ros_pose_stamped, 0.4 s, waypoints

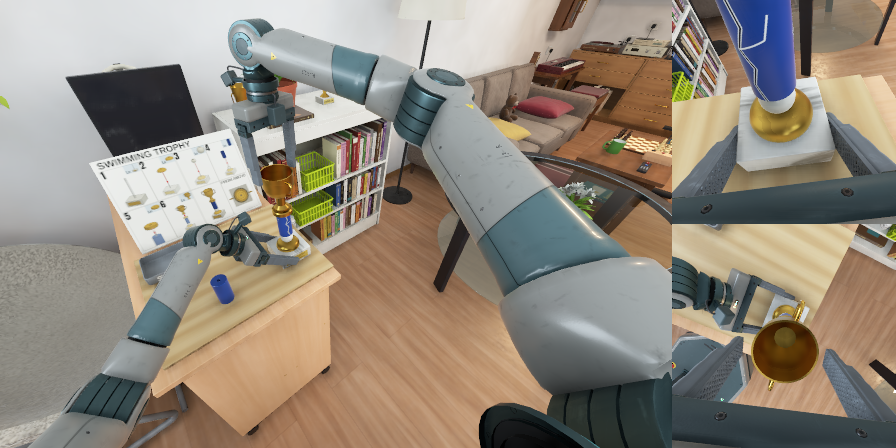R 722 -98 308, -1 1 -100, 54 -84 -1, 102. L 718 -87 29, 22 -73 -65, -96 -29 0, 100. Camera 136 -31 635, 70 -27 -66, -36 -93 0
right_pose: {position: {x: 0.7217, y: -0.0985, z: 0.3081}, orientation: {x: -0.960, y: -0.279, z: 0.003, w: 0.005}}
right_gripper: {position: 0.1025}
left_pose: {position: {x: 0.7183, y: -0.0868, z: 0.0290}, orientation: {x: 0.729, y: -0.539, z: 0.338, w: 0.251}}
left_gripper: {position: 0.0999}

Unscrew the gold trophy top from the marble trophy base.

right_pose: {position: {x: 0.7221, y: -0.0992, z: 0.3147}, orientation: {x: -0.986, y: 0.167, z: 0.003, w: 0.003}}
left_pose: {position: {x: 0.7182, y: -0.0869, z: 0.0298}, orientation: {x: 0.729, y: -0.539, z: 0.338, w: 0.251}}
left_gripper: {position: 0.0896}
